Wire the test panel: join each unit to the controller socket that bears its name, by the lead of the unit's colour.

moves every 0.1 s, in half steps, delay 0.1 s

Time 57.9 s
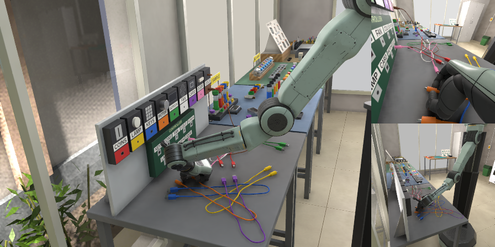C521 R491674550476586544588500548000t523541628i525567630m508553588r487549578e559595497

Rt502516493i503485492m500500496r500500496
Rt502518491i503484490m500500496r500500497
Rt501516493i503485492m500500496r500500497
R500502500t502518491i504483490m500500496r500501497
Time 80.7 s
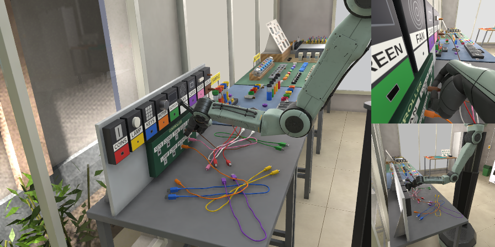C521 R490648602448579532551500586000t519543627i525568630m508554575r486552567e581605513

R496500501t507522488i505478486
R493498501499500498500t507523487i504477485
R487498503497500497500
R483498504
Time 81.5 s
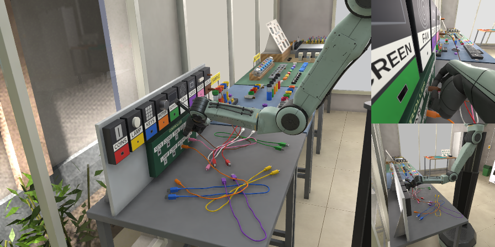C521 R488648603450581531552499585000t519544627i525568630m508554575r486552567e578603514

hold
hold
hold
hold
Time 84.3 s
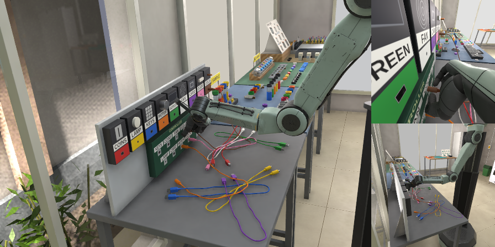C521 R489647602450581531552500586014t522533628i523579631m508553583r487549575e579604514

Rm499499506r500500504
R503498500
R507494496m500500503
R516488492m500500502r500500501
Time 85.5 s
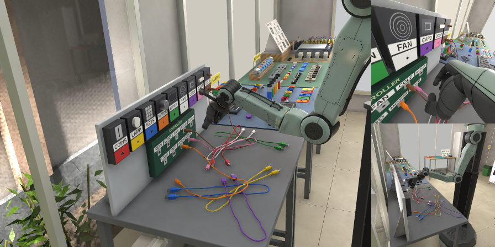C521 R511639598455589505510499599013t522534628i523579631m508552590r487549580e599611508

R549498503500454484500
R551498502500452484500
R549502503502452483500
R549508503504452483500
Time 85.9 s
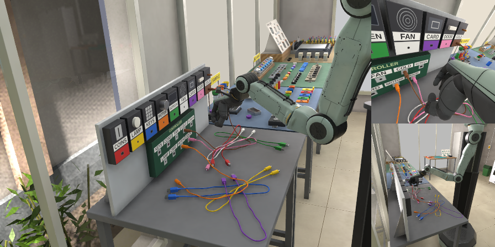C521 R521639598465593493478499598013t522534628i523579631m508552590r487549580e603611509

R549508503507450484500
R554512502507448484500
R554516502510446484500
R554518502511444485500
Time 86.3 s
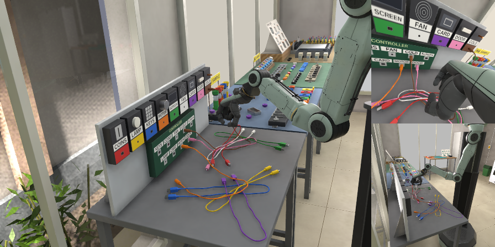C521 R534642599483598488438499579013t522534628i523579631m508552590r487549580e606611512

R554520502511444485500
R555522501514444486500
R555522501517442489500
R555522501518442490500
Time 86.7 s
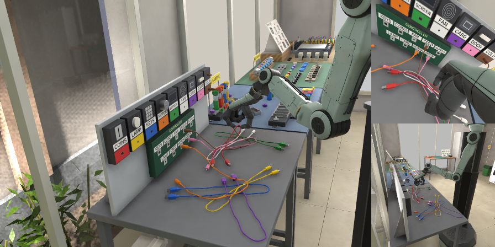C521 R547647599497600494411499545013t522534628i523579631m508552590r487549580e609611515

R555522501518442493500
R557524500519440495500
R557524500520440496500
R557526500520440499500
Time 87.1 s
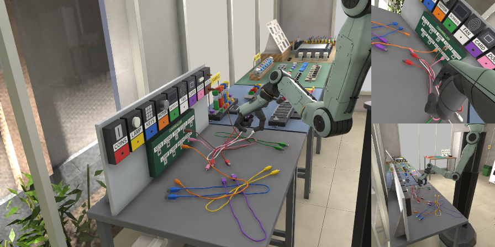C521 R560652600500600509400500501013t522534628i523579631m508552590r487549580e611610518

R558526501520440502500
R557526500518440503500
R557526500518440506500
R552530501516442507500
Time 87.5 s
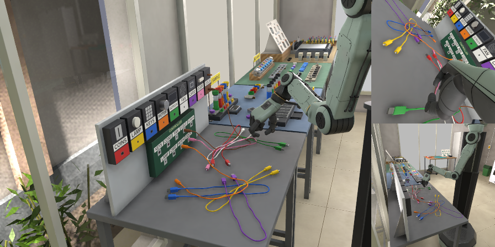C521 R573658601488597522410499456013t522534628i523579631m508552590r487549580e615609521

R550534501516448507500
R537532501511462507500
R520524499505478503500
R507514499
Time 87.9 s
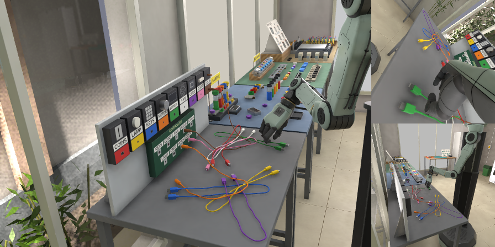C521 R580664601476594525427499432013t522534628i523579631m508552590r487549580e616608525

R502506499500498497500
hold
hold
R500500500500500500500
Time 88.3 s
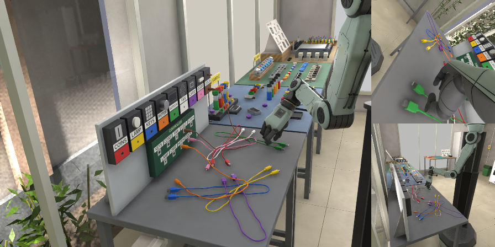C521 R580665601477594525428500430013t522534628i523579631m508552590r487549580e616608526

R503500500502498499500
R509500498505494496500
R516500494508490491500
R522502492513488487500
R521510493514488489500
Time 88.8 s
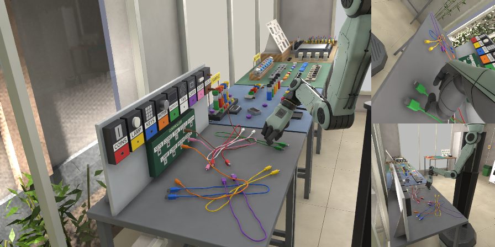C521 R582665600479594527431505427013t522534628i523579631m508552590r487549580e616608525

R515518496511490491500
R507524496
R502526496
R498522494498504501500
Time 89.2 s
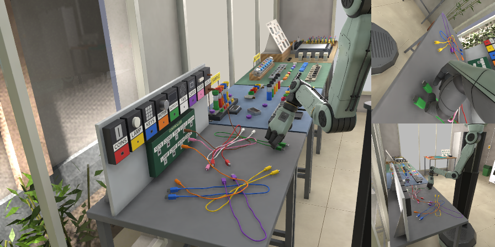C521 R586670599482593533437515424013t522534628i523579631m508552590r487549580e616609521

R492512491495510504500
R489506486494514505500
R487504485492516506500
R487502485494516508500
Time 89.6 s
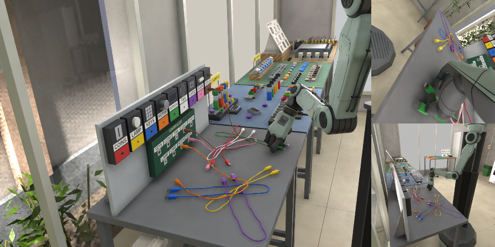C521 R584672597482593531431511428013t522534628i523579631m508552590r487549580e617610519

R488502489494516508500
R494504492495512507500
R497504497497506503500
R500504500498502501500
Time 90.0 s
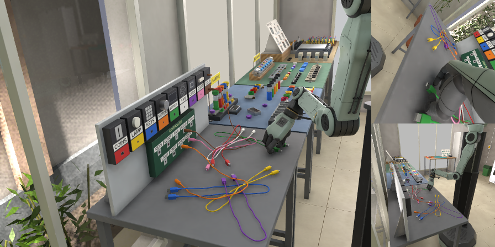C521 R582673595481594529424504435013t522534628i523579630m508552590r487549580e617611516

hold
hold
hold
hold
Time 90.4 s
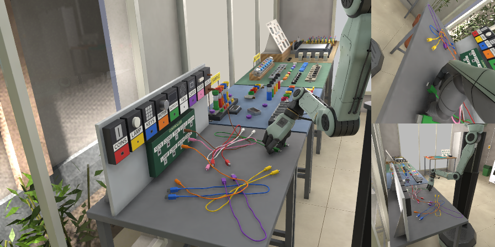C521 R582673595481594528423503436013t522534628i523579630m508552590r487549580e617611516

R501502504t500502501i500498501
R502502509t500505501i500496501
Rt500504500i500496501
R501502504t500503500i500495501
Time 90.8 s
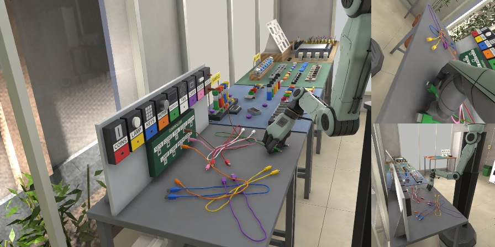C521 R582673596480594528423503436008t522537629i524576630m508552590r487549580e617611518

Ri501495500
Rt500502500i501495500
Ri500498500
Rt501504497i501495498m500500498r500500499
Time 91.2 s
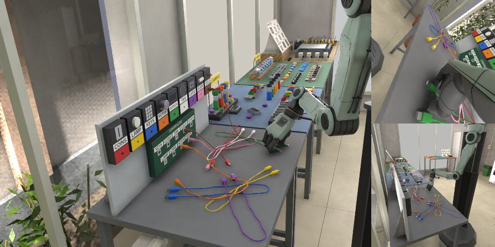C521 R582673596481594528423503436004t522539629i524571630m508552590r487549580e617610518

Rt501510494i502489495m500499496r500500496
Rt502516491i503485491
Rt502515493m500500496r500500496
Rt502517492i503483491m500500496r500500497
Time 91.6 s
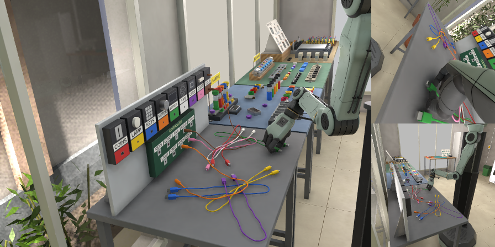C521 R582673596481594528423503436002t522540628i525570630m508551586r487549576e617611518

Rm500500496r500500497
Rm500500496r500501497
Rm500500496r500501497
hold
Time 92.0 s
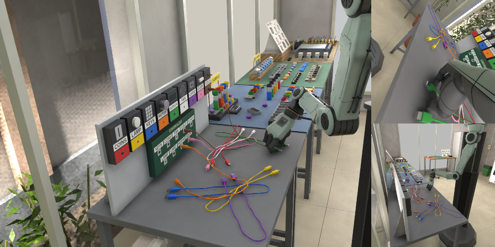C521 R582673596480594528423503436002t522540628i525570630m508552581r487549572e617610518

R500496500m500501497r500501497
R500488500
R499472498499502498500t502515493i502485491m500501498r500501498
R495462497496506495500t502511495i501489494m500501498r500501498
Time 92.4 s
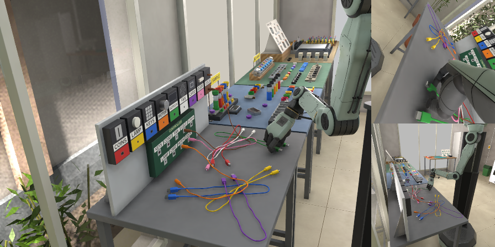C521 R582671596481594528423503436002t522540628i525570631m508553577r486551569e617611517

R480460491485514489500t502507497i501492496r500501498
R466466484470524483500m500501499
R455478480459534479500
R447490476454540478500t501510495i502490494r500500501
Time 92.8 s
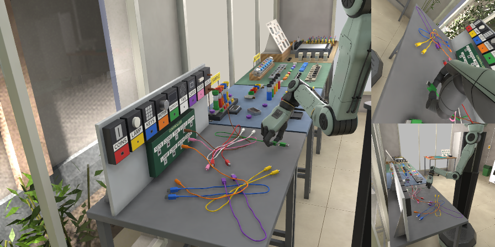C521 R577663593494599515415503448003t523540628i524570631m508554575r486552567e614610521

R443500472449542479500t501512494i502488493
R443508469445544483500t502514493i503486492
R451520475447542489500t502516493i503485491
R465536482451538494500t502517492i503484490
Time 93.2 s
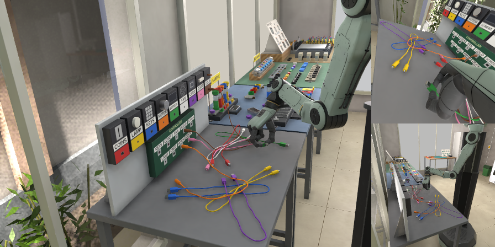C521 R566664585508596475403502477003t523540628i524570630m508554575r486552568e609606529

R480542488465528498500
R492540494480518501500
R499528498i497484490
R500516500498502501500t504514493i495486491
